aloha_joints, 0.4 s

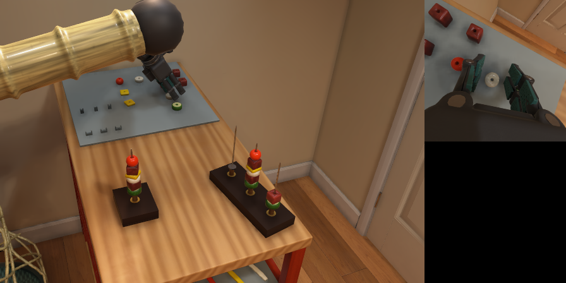R joints 103 5 61 94 67 59 93, 786 204 42, 51 7 -86, 14 -99 0, 52. Torso joints 631. Base. Camera 305 -1060 803, 37 72 -59, 91 -42 5
[1.795, 0.086, 1.070, 1.646, 1.166, 1.024, 1.619, 0.46, 0.631, 0.000, 0.000, 0.000]

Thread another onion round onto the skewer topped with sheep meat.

[1.792, 0.085, 1.068, 1.645, 1.162, 1.022, 1.621, 0.46, 0.631, 0.000, 0.000, 0.001]
